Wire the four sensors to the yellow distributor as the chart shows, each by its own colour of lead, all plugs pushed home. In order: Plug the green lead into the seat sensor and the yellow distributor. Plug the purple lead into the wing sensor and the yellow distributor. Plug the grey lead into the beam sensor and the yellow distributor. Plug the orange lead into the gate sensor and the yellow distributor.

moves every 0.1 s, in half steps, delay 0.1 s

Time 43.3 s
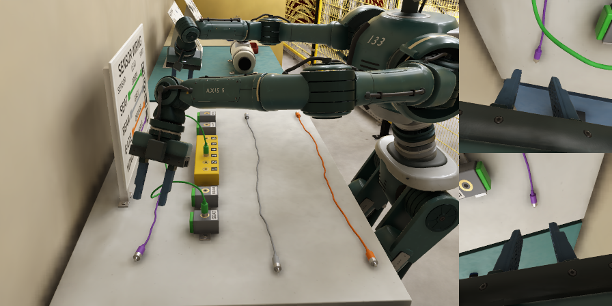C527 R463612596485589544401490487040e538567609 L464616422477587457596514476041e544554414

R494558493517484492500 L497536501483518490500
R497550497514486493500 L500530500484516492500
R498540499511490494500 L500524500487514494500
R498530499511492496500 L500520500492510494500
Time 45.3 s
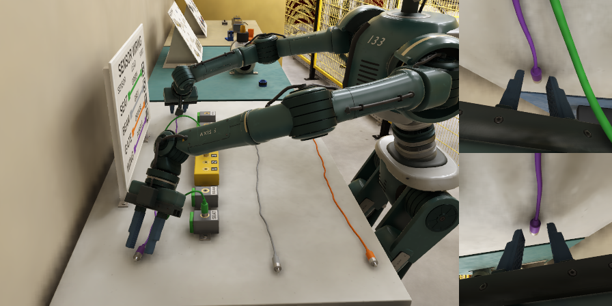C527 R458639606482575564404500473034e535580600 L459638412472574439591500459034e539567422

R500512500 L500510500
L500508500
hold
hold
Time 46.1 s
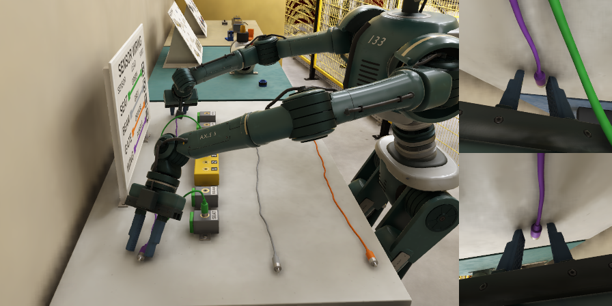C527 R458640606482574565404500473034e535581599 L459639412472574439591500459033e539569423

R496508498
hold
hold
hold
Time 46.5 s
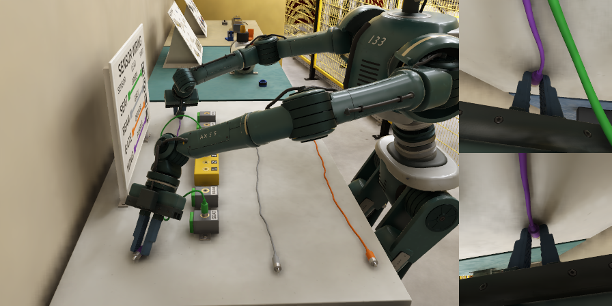C527 R459640606482574565404500473014e535581599 L459639412473574439591500459013e539569423

R496506498
R498496499 L500498500
R501480498 L504482502
R504456500 L507458503502500501500e506466483
R511438501497502501500e503468523 L510436507504498502500
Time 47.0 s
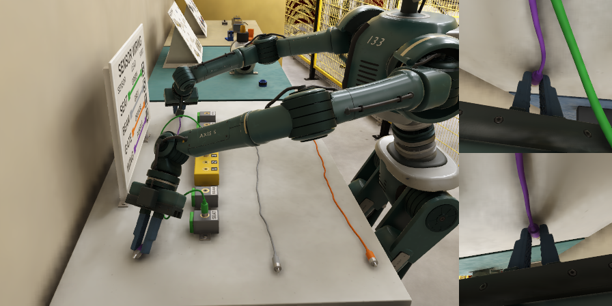C527 R458638606482574564404500473014e535580601 L459637412473574439591500459013e539568422

R513428500489510506500e509458533 L514428513513490506500
R514424498477518511500 L513424519524480511500
R515424496470524517500 L515424525529474513500
R518426495467528518500 L519426531533472515500
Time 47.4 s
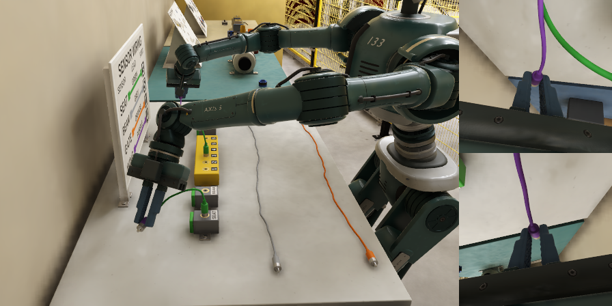C527 R461622605482580557402491482014e537573608 L462621416474580446594510469013e542558416

R519434493467528518500 L521436540535470516500
R518442490467528520500 L519444550535470516500
R517448488467528520500 L517450567535472516500e511476490
R517452486465528519500 L518450581535472516500e510478493
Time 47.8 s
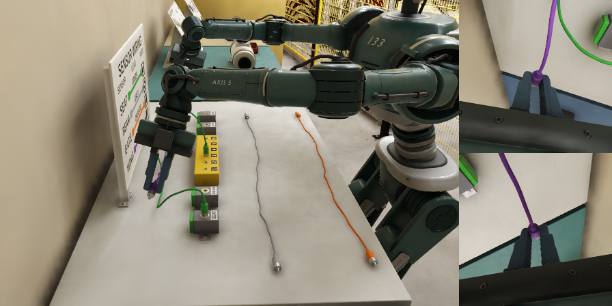C527 R465609603479589541404474507014e542568615 L466608425474589462596526494013e546552411

R521456483466528517500 L518454594535470516500e504480502
R522458481467528518500 L518460603537470515500
R521464479467526520500 L520464610537472515500
R519472478465526519500 L520470610535472516500
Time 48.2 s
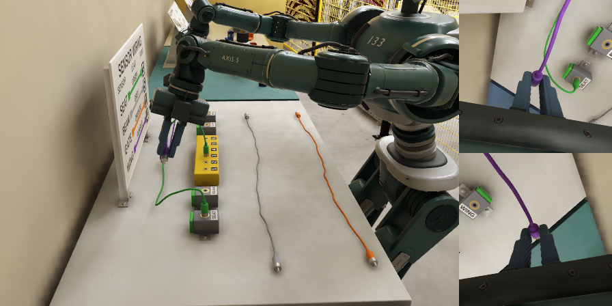C527 R469599599473593523412466534014e547567622 L470599446469593480591535523013e547548411

R521480479465528519500 L521480607535472516500
R523488480465528519500 L522488600536470517500e494498508
R524496480467526518500 L524496597536470517500e494500508
R526502481467526518500 L527502598536472517500e491508511
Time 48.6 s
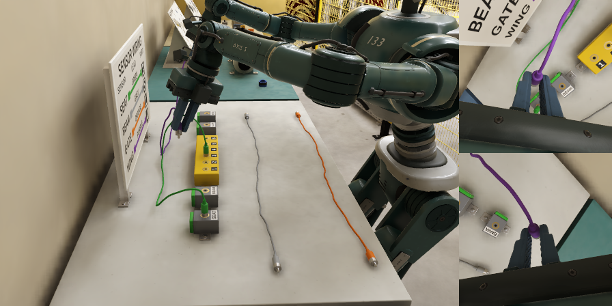C527 R474596595462592506427466559014e554569628 L475595468460592496578536551013e546548413

R529508480465526519500 L529510599537472515500e491512511
R531512481465526519500 L533514601537470515500
R533518482467528520500 L534518597535470516500
R531522481467528520500 L532520594535472516500
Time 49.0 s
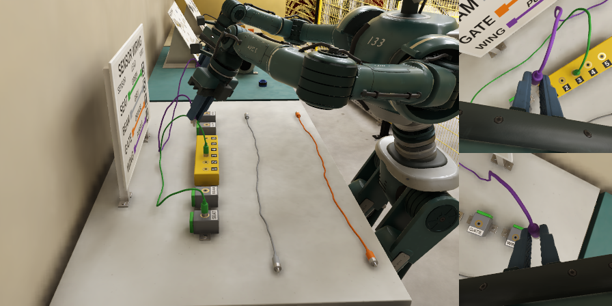C527 R480598591448585494446473580014e565573636 L482597490449585510561528574013e543550416

R525524483467526518500 L528524583535472514500
R520524485468524516500 L522526572535474514500
R514526489471522515500 L514526555531474514500
R508526493474520514500 L508526541527476513500
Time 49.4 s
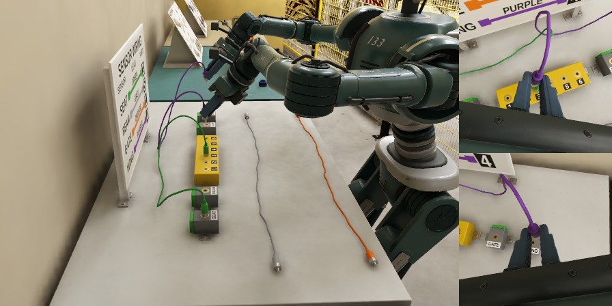C527 R485603587435575487466487593014e577574641 L487602507437575519542513590013e539556422

R503534495476518513500 L502532529524480511500
R501542494480514510500e514502502 L499542522520484509500e493540515
R501548494488508508500e512504503 L499548517513490506500e496536514
R501550498 L500550513e497532512
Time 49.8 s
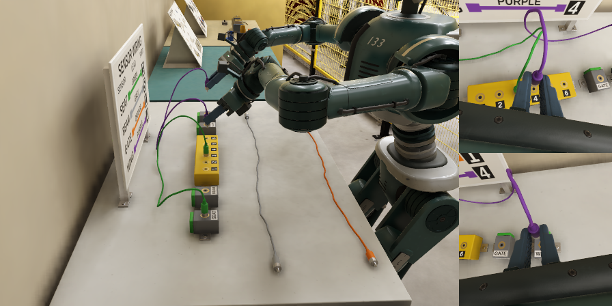C527 R485611586427567484479500598014e583574644 L488610513429567521529501596013e537565427

R501548498 L500548509e498528508
R500544500 L499544506e499524506
R500534500 L498534504e500520504
R500526500 L499526502e500514504
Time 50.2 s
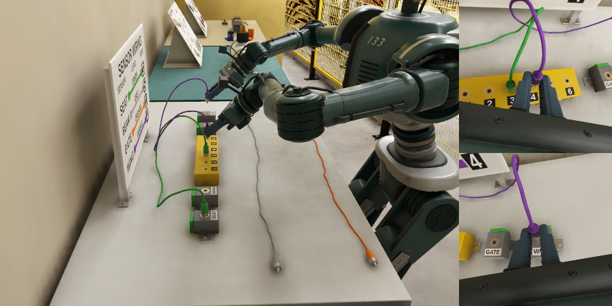C527 R486621586426566484479500598014e583576643 L488620515428567521528500596013e536571429

R500514500 L500514500
R500506500
hold
hold
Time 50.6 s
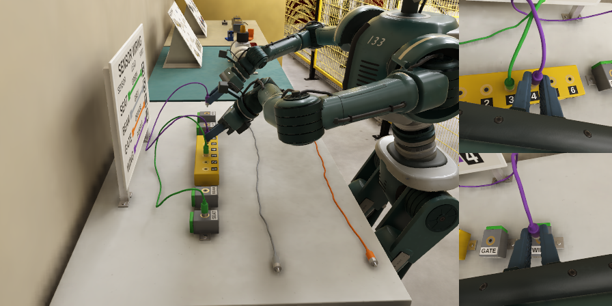C527 R486623586426566484479500598014e583577643 L488622515428567521528500596013e536573430

L500500500
hold
hold
R497506501 L497504501
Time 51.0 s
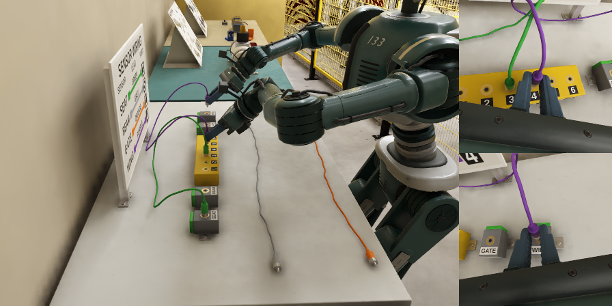C527 R486623586426566484479500598014e583577643 L488622515428567521528500596013e536573430

R497512503 L495510502
R497518503 L493514501
R499518502 L496512500
R500516500 L498512499
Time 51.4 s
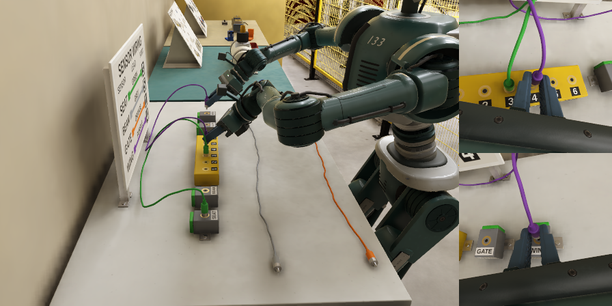C527 R485626586426566484479500598014e583578643 L487624515428567521528500596013e536574430

R500512500 L500512500
R500512500 L500512500
R500512500 L500512500
R500514500 L500514500
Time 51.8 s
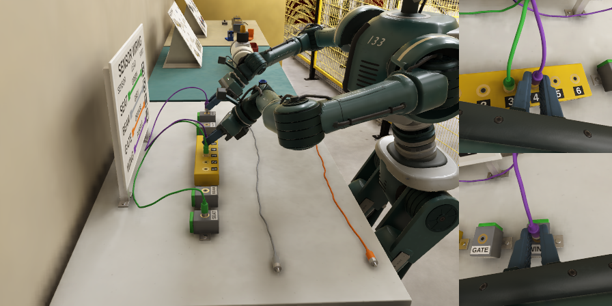C527 R485629586426566484479500598014e583579643 L487627515428567521528500596013e537576430

R500518500 L501518498
R500524500 L503524499
R502530501 L503530499
R502536501500502496500 L503536499
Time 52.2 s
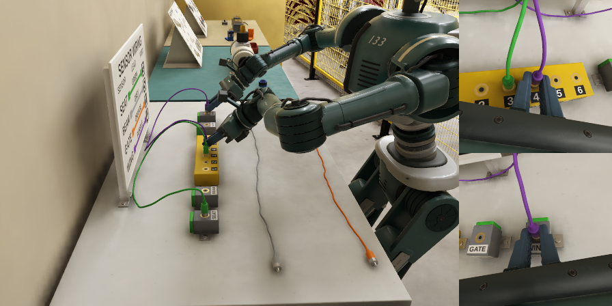C527 R485630586425564484479500598014e583580642 L487628515427565521528500596013e537577430

R502540501 L503540499
R504536502 L503536497
R502534501500500491500
R502526501 L503528499e498500504
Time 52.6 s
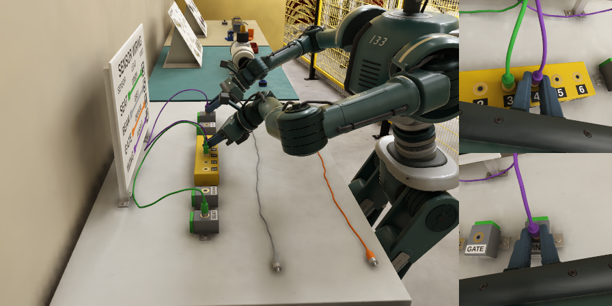C527 R485631586424563485480499598014e583581642 L487629515426563522528500596013e537579430

R500516500 L501518498e497490503
R500508500 L500510500
R498502499 L500504500
L500502500
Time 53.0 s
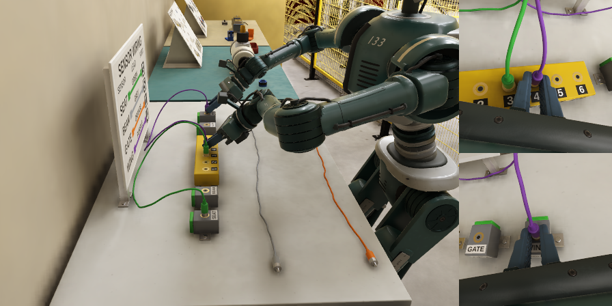C527 R485631586426565484480500598014e583580642 L487629515427566521528500596013e537577431

R500500500 L500502500501500498500
hold
hold
R500500500500500500512 L500502500501500498513
hold
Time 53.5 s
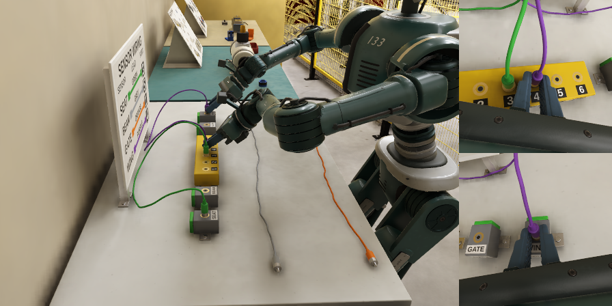C527 R485631586426566484480500598014e582580642 L487629515428566521528500596013e537577431

hold
hold
R504496502 L505494498
R514488504 L515486496
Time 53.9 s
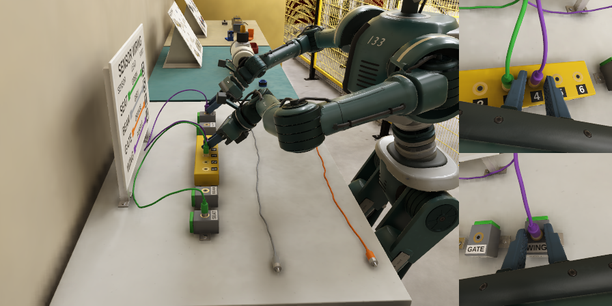C527 R485631586426566485480500598026e582580642 L487629515428566521528499596026e537577431

R526476505 L526474492
R536468508 L534466489
R541464508 L536462488
R536466508 L535464490
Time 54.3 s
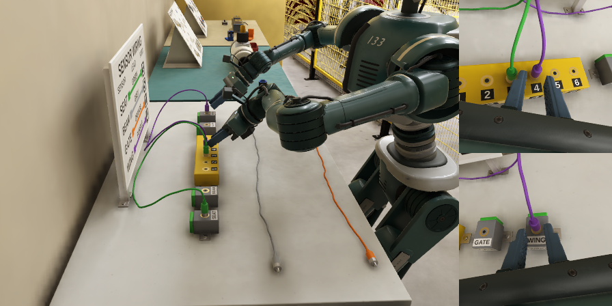C527 R490626587426566485480500598026e587576644 L492624513428566522528499596026e537575428

R530468507 L530468492
R524472505 L523474493e501480494
R518480504 L516482494
L508492497
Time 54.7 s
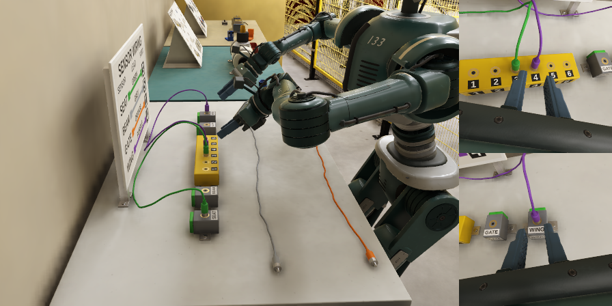C527 R497619589426566485480500598026e593569646 L498617512428566522528499596026e538571425

hold
hold
B496500500
B484500499
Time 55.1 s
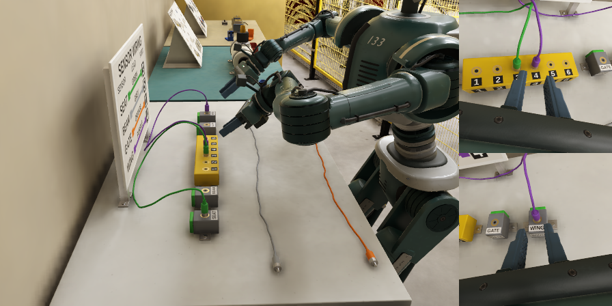C527 R498618589426566485480500598026e594567647 L499616511428566521528499596026e538570425

B469500498
L506496501499500502500 B457500497
B452500497
B457501498
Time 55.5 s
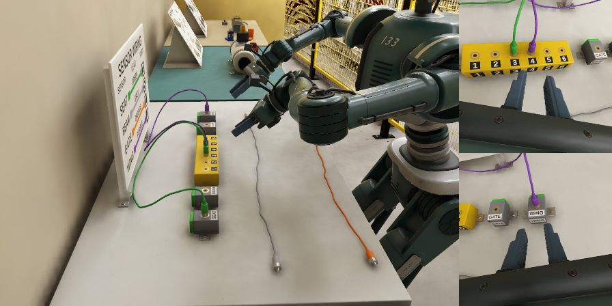C527 R509618590426566485480500598026e606568647 L510616512428566522529499596026e549571426

B470501499
B487500499
R496504500
hold
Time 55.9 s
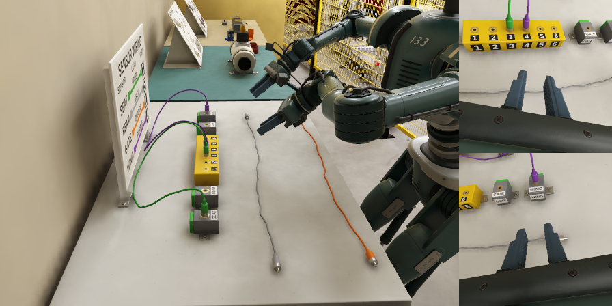C527 R524618591426565485481500598026e620567647 L525616513428566522529500596026e562570426

hold
hold
hold
hold
